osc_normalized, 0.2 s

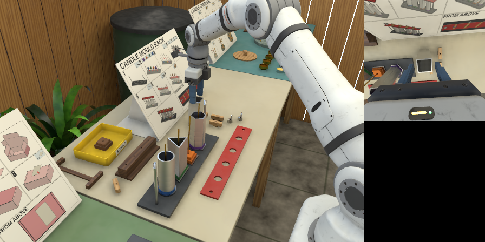R 620 -395 122, -1 0 -100, 10 -99 0, 56. Base. Camera 150 509 686, 42 -72 -55, -86 -51 1

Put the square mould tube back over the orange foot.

[0.005, -0.004, -0.083, 0.000, 0.000, 0.000, -0.02, 0.000, 0.000, 0.000]
